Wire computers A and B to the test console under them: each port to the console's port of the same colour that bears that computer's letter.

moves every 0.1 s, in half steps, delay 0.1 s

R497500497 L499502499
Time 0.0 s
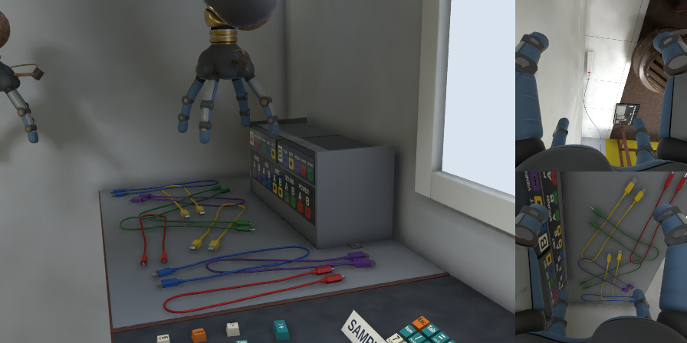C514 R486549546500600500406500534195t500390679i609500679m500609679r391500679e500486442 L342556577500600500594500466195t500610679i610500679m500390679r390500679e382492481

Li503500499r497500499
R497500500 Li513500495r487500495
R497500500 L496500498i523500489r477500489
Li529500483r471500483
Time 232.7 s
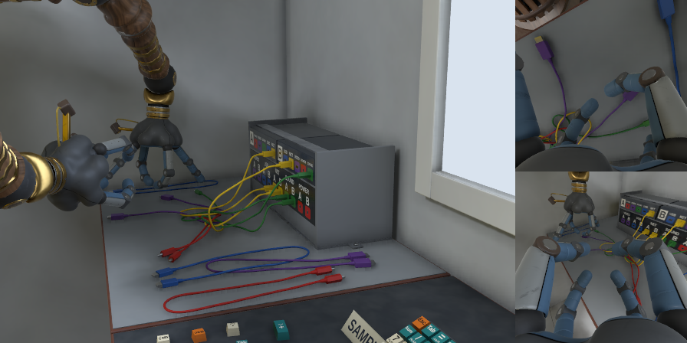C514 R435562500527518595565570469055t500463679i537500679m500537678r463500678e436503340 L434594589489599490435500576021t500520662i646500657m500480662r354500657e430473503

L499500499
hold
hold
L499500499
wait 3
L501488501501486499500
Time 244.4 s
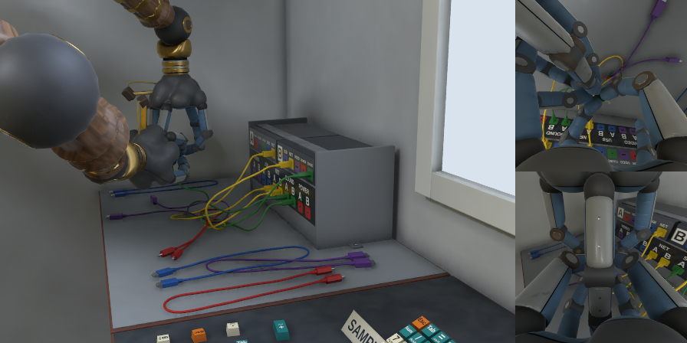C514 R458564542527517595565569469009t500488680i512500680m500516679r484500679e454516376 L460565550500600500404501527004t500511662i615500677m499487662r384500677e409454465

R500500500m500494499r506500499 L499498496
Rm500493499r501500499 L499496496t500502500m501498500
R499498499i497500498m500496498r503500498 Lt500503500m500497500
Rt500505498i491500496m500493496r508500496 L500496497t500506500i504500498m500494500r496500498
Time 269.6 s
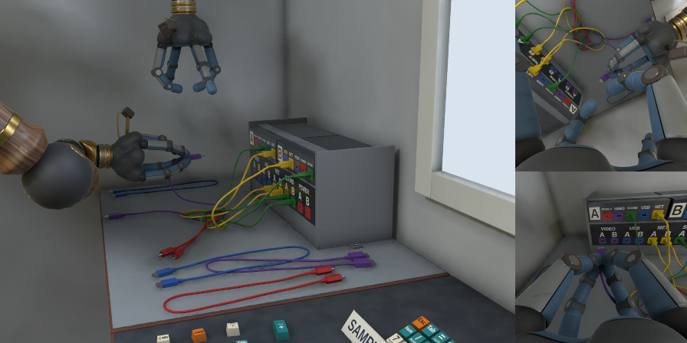C514 R455575589592512538517575436001t500491679i512500678m501511680r488500679e422555461 L461533577500600500415500448027t500523662i644500659m500477663r356500660e418455478

R567536530 L495520515500454500500e523516542
R572534523 L497514508500466500500e522516540
R565536516 L499506501500482500500e516508531
R553534512
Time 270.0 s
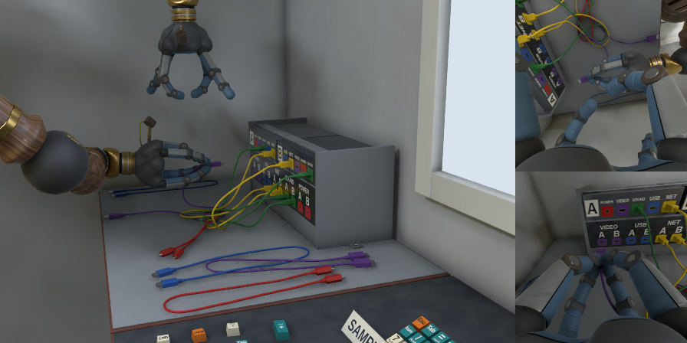C514 R468583597594511532513575436001t500491679i512500678m501511680r488500679e418552471 L461537581500600500437499422027t500523662i644500659m500477663r356500660e420458481

R539530509
R530524505
R514514500
L500502497
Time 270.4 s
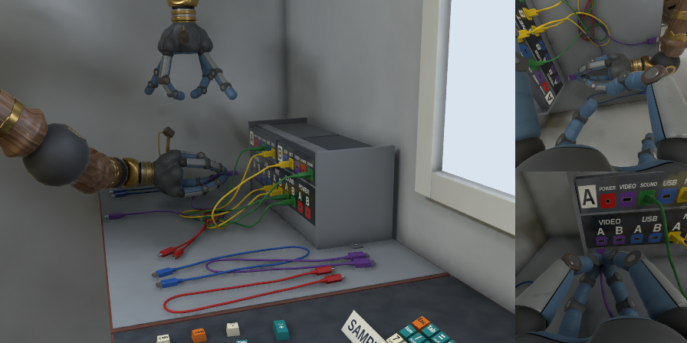C514 R477589599594511532513575436001t500491679i512500678m501511680r488500679e417550475 L461537581500600500439500421027t500523662i644500659m500477663r356500660e420458481

hold
hold
R514498503499502501500
R530498508498504504500
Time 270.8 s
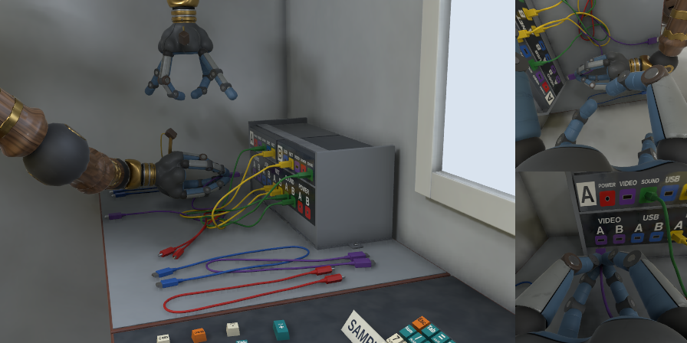C514 R478590600594512533513575436001t500491679i512500678m501511680r488500679e417550475 L461537581500600500439500421027t500523662i644500659m500477663r356500660e420458481

R532496508497502506500
R525498506497502506500
R520498503
R511498500
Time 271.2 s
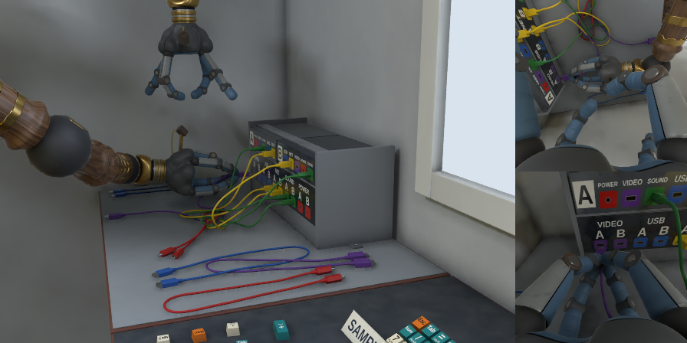C514 R485590602594515530509575434001t500491679i512500678m501511680r488500679e417546479 L461537581500600500439499421027t500523662i644500659m500477663r356500660e420458481

R509500497
R507498499
R510498499
R513500499
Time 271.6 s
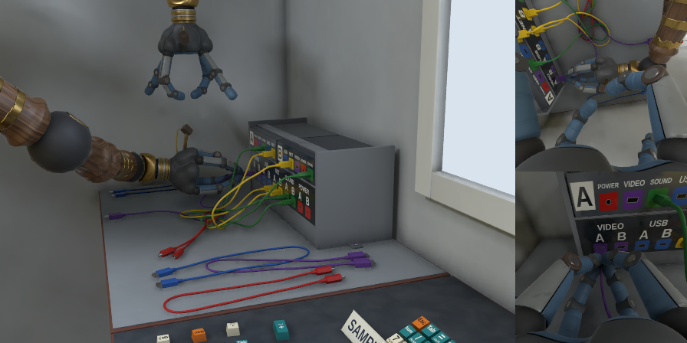C514 R487590603594516530509575434001t500491679i512500678m501511680r488500679e417545480 L461537581500600500439500421027t500523662i644500659m500477663r356500660e420458481

hold
hold
hold
R514498497t500517490i479500486m499474483r522500486
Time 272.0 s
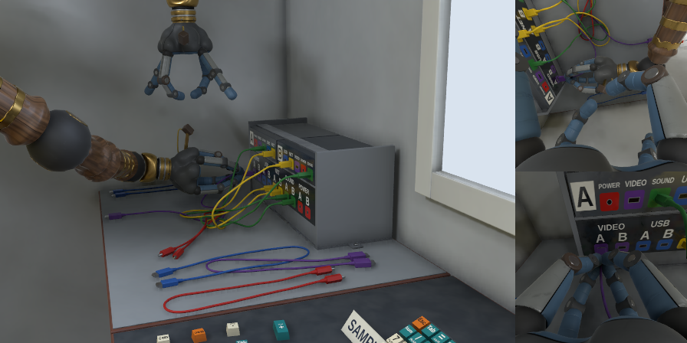C514 R487590603594516530509575434001t500491679i512500678m501511680r488500678e417545480 L461537581500600500439500421027t500523662i644500659m500477663r356500660e420458481

R520498498t500521487i473500482m499468478r528500481
R526498498t500521486i473499481m499467477r528500480
R530498499
R530498499
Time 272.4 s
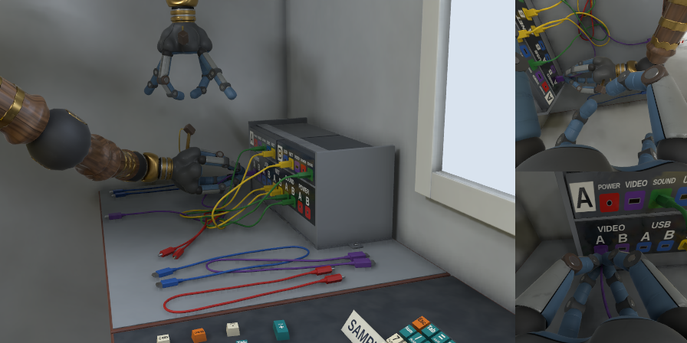C514 R488590603594516530509575434001t500491679i512501678m501511680r488500678e417544481 L460537581500600500439500421027t500523662i644500659m500477663r356500660e420458481

R533498499
hold
R533498499
hold
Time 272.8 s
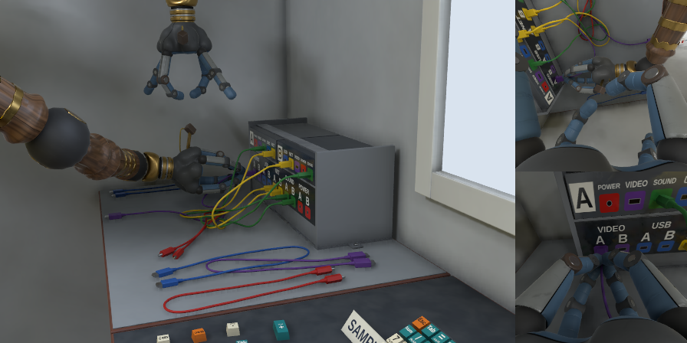C514 R488590603594516530508575434001t500491679i513501678m501512680r488501678e417544481 L460537581500600500439500421027t500523662i644500659m500477663r356500660e420459481

hold
R524498496
R517498495
R509500492
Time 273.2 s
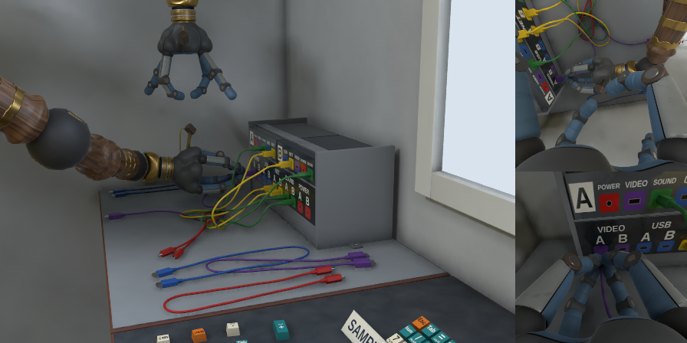C514 R488590603594516530508575434001t500491679i512501678m501512680r488501678e417544481 L461537581500600500439500421027t500523662i644500659m500477663r356500660e421459482

R503498489i473499481m499467477r527499481
R502498490t500513491i481499487m499477484r519500487
R502500490t500498497i497499496m499496494r503500496
R499498490t500488499i509500500m499509498r491500500
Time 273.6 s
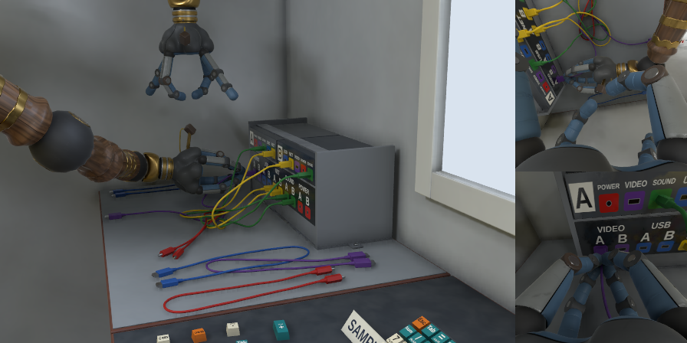C514 R489590603594516531509575434001t500491679i512500678m501511680r488500678e418545480 L461537581500600500438499421027t500523662i644500659m500477663r356500660e421458481

Rt500487500i511500501m499512499r489501501
R496498493i509501502m500512501r489501501
R493500493t500496501m500506501r495500501
R479502490i501500501m500502501r499500501
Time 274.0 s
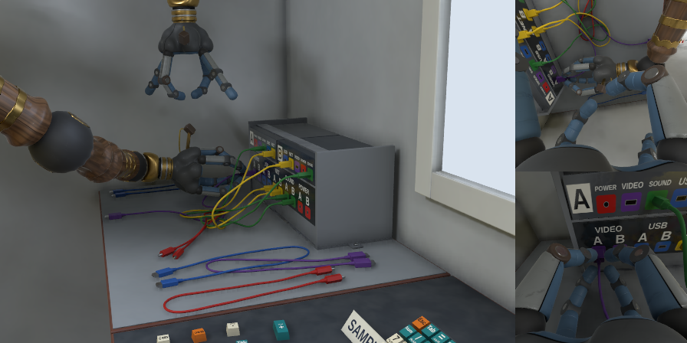C514 R488589602594516530509575434025t500477678i522500678m500522678r477500678e418545479 L461537581500600500438500421027t500523662i644500659m500477663r356500660e420458481

R466500485
R451494481
R438484476
R423468471
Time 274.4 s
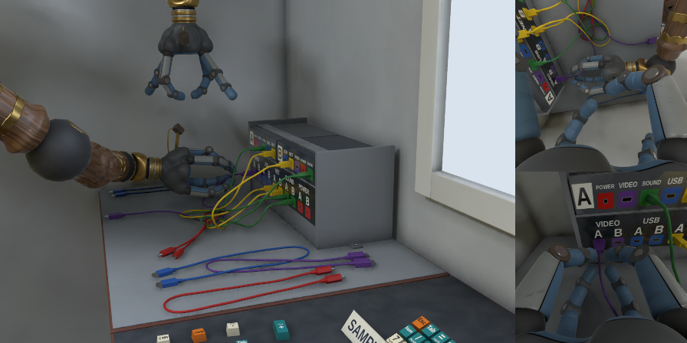C514 R480588600594516530509575434026t500477679i522500679m500523679r477500679e418548476 L461537581500600500438499421027t500523662i644500659m500477663r356500660e420458481

R416452464
R421448443499498499500
R437452419t500497500i503500500m500503500r497500500
R470466405500496497500t500492500i509500500m500508500r492500500
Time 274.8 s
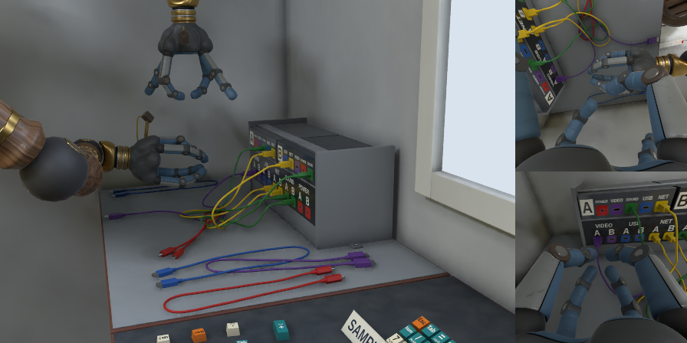C514 R463578590593516532509574434026t500477679i522500679m500523679r477500679e419554466 L461537581500600500439499421027t500523662i644500659m500477663r356500660e420458481

R498480400500496494500t500487500i514500500m500513500r486500500e492548414
R511486401500496494500t500489500i512500500m500512500e462564409 L496502496500498500500
R509490411499496496500e448560417 L486506494500492500500
R509490417499496496500e462540428 L480508491501488499500
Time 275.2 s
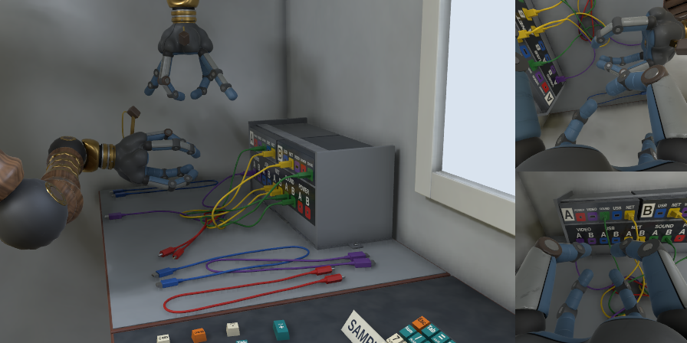C514 R461573570592515535513574434052t500464679i535500679m500535679r465500679e417567443 L460537581500600499440499420027t500523662i644500659m500477663r356500660e420458481

R509490420500496497500e491518436 L475512488501484499500
R510490418500496497500e513502438 L468516484501478501500
R513490418e514496439 L462520481501474501500
R513492418500498497500 L457522481500472500500
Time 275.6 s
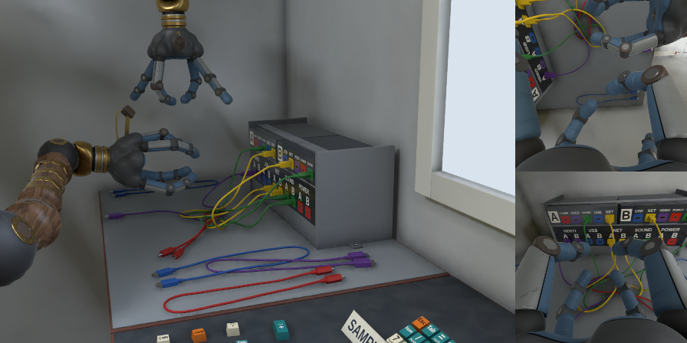C514 R463571553591514539517573434055t500463679i537500679m500537679r463500679e413573423 L454540578500600500452500412027t500523662i644500659m500477663r356500660e419460478

R510490418499496496500 L448526478500466500500
R510488415499496496500 L440530475500460500500e500516497
R512486411500496497500 L434532472500456500500e499516496
R513486404499494499500 L426534469501450501500e495516489
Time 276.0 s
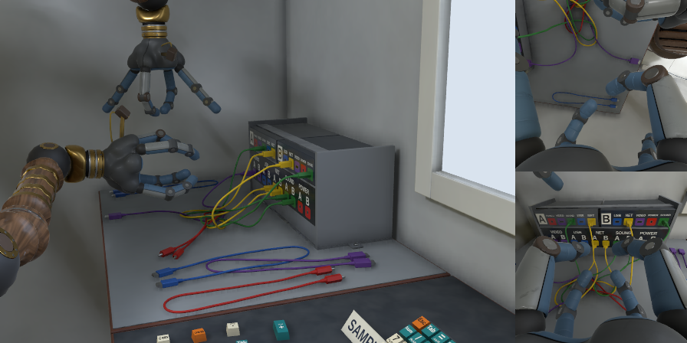C514 R465568535590512542521573435055t500463679i537500679m500537679r463500679e416571403 L442546574501600500478500403027t500523662i644500659m500477663r356500660e416463471

R514486396499494499500 L420540466501446501500e493520487
R515484383499494496500 L413544461499442501500e495520489
R517484376499494496500 L409550463499438501500e496526487
R517482373499494499500 L419570467501444501500e499538493
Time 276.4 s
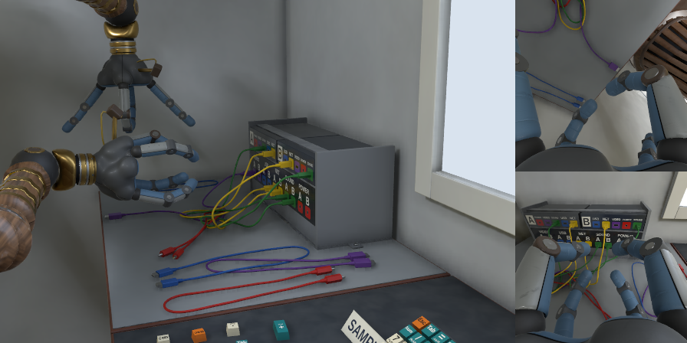C514 R467564512588510547526572436055t500463679i537500679m500537679r463500679e421561378 L424555567500600499520499402027t500523662i644500659m500477663r356500660e410467463

R520484373499494499500 L436592473501458501500
R527486375499494496500 L462600484499474501500
R535484375499494496500e485402392 L485594493
R544484378499496499500e475404402 L497576497
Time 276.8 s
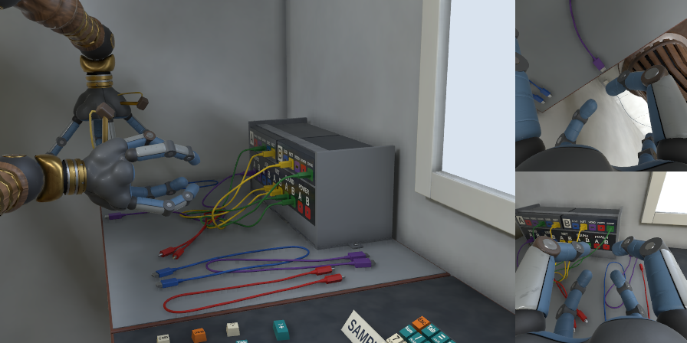C514 R471560486585509551531571436055t500463679i537500679m500537679r463500679e421540348 L413575562500600500547500412027t500523662i644500659m500477663r356500660e408477459

R549484381500498500500e471406414 L499552499
R556486385500498500500e470410429 L500528497
R563486390 L499510496501500499500
R563488401 L499502496
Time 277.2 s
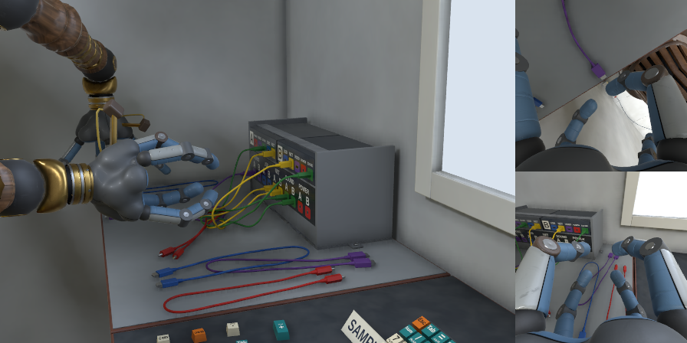C514 R483557461584509553532571437055t500463679i537500679m500537679r463500679e411518326 L413585563500600499547500412027t500523662i644500659m500477663r356500660e409484460

R557488415
R544492433
R531494454
R518498472
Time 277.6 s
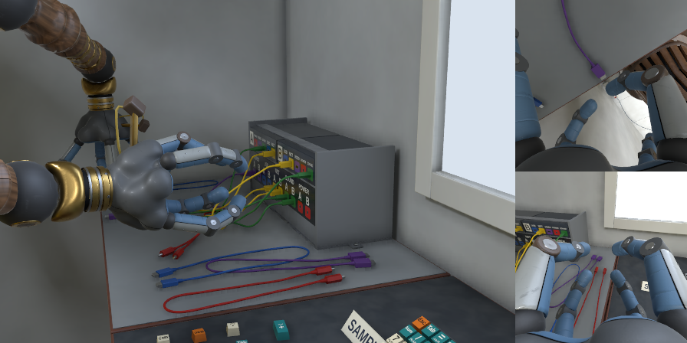C514 R493554446584509553532571437055t500463679i537500679m500537679r463500679e403504317 L413585562500600500547500412027t500523662i644500659m500477663r356500660e408484460

hold
hold
L500516497500504500500
L501536499500508500500
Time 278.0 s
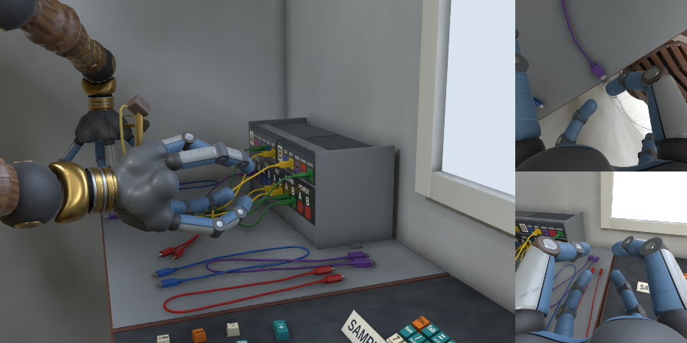C514 R495554442584509553532570437055t500463679i537500679m500537679r463500679e402503316 L413585562500600500546500411027t500523662i644500659m500477663r356500660e408484460

L500556500501512501500
L499566499501514501500
L500562497501512499500e509546524
L501550499500510497500
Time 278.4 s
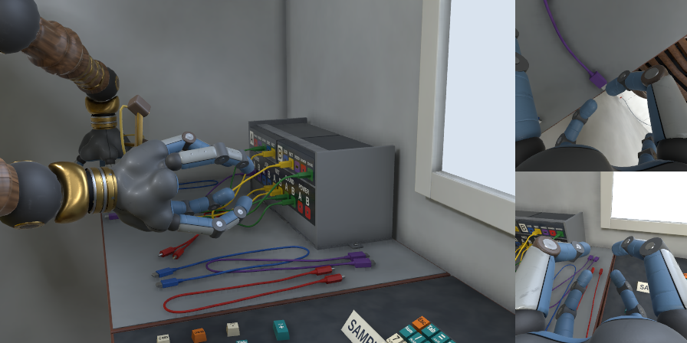C514 R495554442584509553532570437055t500463679i537500679m500537679r463500679e402503316 L413597563499600500538500408027t500523662i644500659m500477663r356500660e408493461

L500536497500506500500
L500526497
L499520499
L499518499t500498501i502500498m500503500r498500498
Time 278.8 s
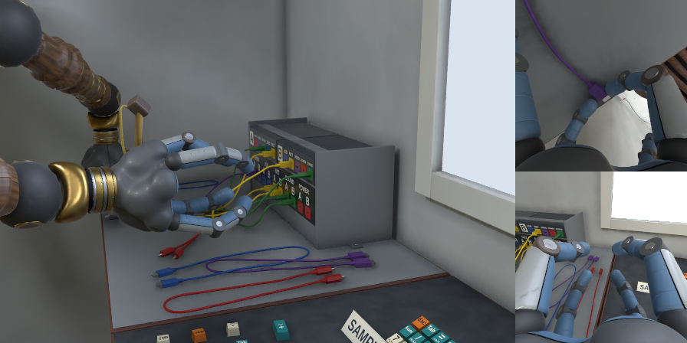C514 R495554442584509553532570437055t500463679i537500679m500537679r463500679e402503316 L413605563499600500535500406027t500523662i644500659m500477663r356500660e408498462

L500512497t500496501m500505500
L500508497t500495500m500505500
Lt500495500m500505500
L499506499t500495500m500505500
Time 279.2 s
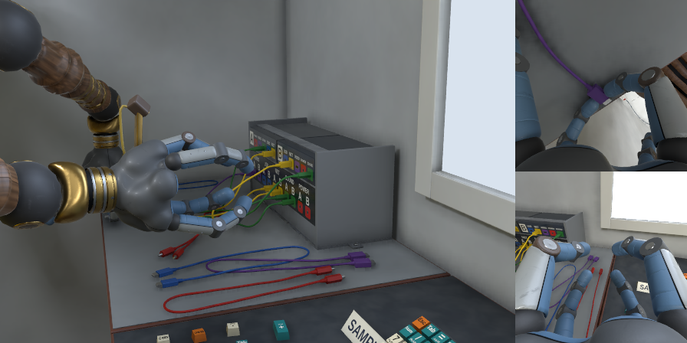C514 R495554442584509553532570437055t500463679i537500679m500537679r463500679e402503316 L413607563499600500535500406018t500519663i643500660m500481663r357500661e407500463

L500508497t500498498i502500498m500505497
Lt500493494i499500501m500513490r501500500
Lt500487489i495500504m500521482r504500503
L500502497t500486489i492500506m500522482r507500505
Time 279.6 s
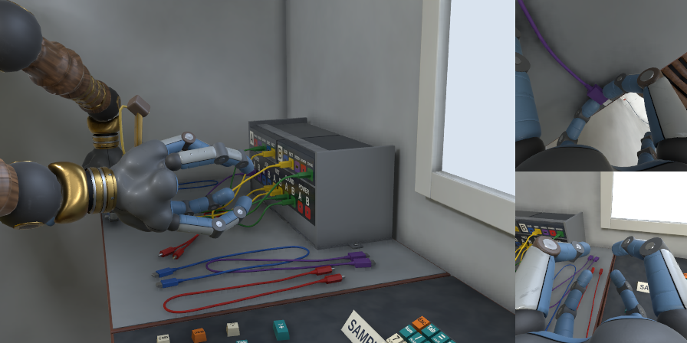C514 R495554442584509553532570437055t500463679i537500679m500537679r463500679e402503316 L413607563499600500535500406015t500517661i642500661m500483661r360500663e407500463

L499492499t500487490i491500507m500521483r505500504
L497482497r503500502
L499474496i492500506r501500501
L500470497i492500505
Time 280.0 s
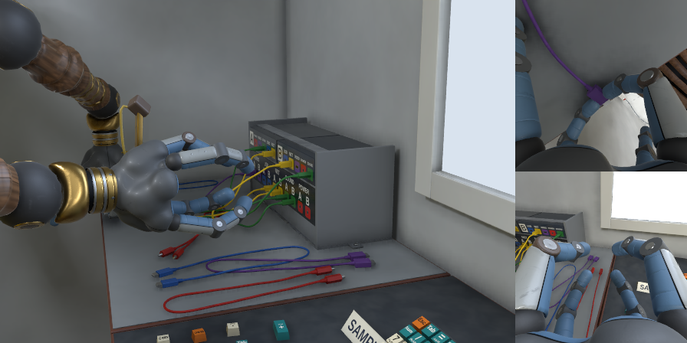C514 R495554443584509553532570437055t500463679i537500679m500537679r463500679e402503316 L413604563500600500535500406014t500517661i634500667m500483661r369500670e407499462

L499462499i493500504r503500502
L500450497i494500503r502500501
L502432496i494500503
L500418497500502500500i493500504r502500501e518452513
